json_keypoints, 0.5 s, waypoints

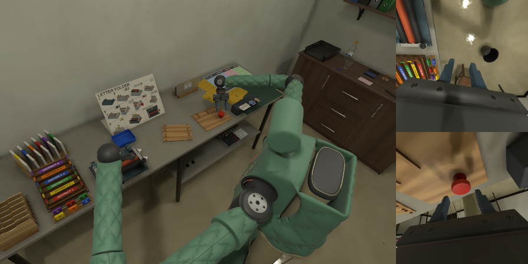R 539 -564 877, -38 33 -87, -65 -76 0, 60. L 611 404 1105, -1 1 -100, -85 53 1, 36. Base. Camera 107 756 2052, 29 -63 -72, -86 -50 9
{"right": {"points": [584.0, -603.0, 981.1, 564.8, -533.2, 877.4, 512.6, -594.1, 877.0]}, "left": {"points": [612.7, 403.4, 1225.2, 587.7, 419.0, 1105.5, 635.2, 389.2, 1104.8]}, "base": [0.0, 0.0, 0.000]}

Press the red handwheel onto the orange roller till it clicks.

{"right": {"points": [582.9, -601.3, 966.8, 563.2, -532.3, 862.6, 511.1, -593.3, 862.9]}, "left": {"points": [612.5, 403.8, 1225.2, 587.5, 419.2, 1105.5, 635.0, 389.4, 1104.9]}}
